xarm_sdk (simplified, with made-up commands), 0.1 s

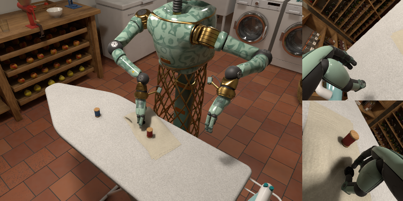R 389 78 891, -1 -1 -100, 87 50 -1, 10, tips 14 23 91, 15 54 92, 5 37 55. L 345 384 1030, 7 1 -100, -99 -14 -7, 37, tips 12 -15 105, 18 -64 105, 3 -65 105. Camera 958 620 1618, -60 -52 -61, -65 76 0
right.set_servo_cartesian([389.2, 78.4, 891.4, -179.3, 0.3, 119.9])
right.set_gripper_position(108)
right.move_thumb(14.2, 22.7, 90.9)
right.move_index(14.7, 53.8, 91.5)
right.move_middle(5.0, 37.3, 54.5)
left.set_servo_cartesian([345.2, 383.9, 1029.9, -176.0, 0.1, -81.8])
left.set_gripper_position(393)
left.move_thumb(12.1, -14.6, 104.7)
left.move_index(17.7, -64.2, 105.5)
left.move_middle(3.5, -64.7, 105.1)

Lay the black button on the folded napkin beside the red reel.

right.set_servo_cartesian([391.0, 85.5, 882.0, -179.7, 0.2, 115.8])
right.set_gripper_position(0)
right.move_thumb(14.2, 25.9, 89.4)
right.move_index(15.5, 49.1, 89.7)
left.set_servo_cartesian([345.2, 383.7, 1029.9, -176.0, 0.1, -81.8])
left.set_gripper_position(395)
left.move_thumb(12.2, -14.4, 104.7)
left.move_index(17.7, -64.3, 105.5)
left.move_middle(3.5, -65.2, 105.2)
